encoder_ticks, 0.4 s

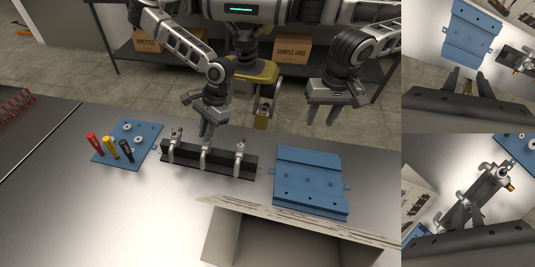R joints 102 2 -113 84 -93 75 -70, 484 12 992, 27 -15 -95, -47 -88 0, 15. L joints 104 72 -99 117 -85 92 -119, 378 313 1056, 0 0 -100, 29 -96 0, 40. Torso joints 478. Base. Camera 896 223 1498, -60 -33 -73, -40 91 -8
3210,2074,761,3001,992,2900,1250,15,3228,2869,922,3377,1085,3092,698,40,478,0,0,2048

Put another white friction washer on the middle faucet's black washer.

3203,2072,756,2999,986,2895,1252,0,3228,2869,922,3377,1085,3092,698,40,478,0,0,2048
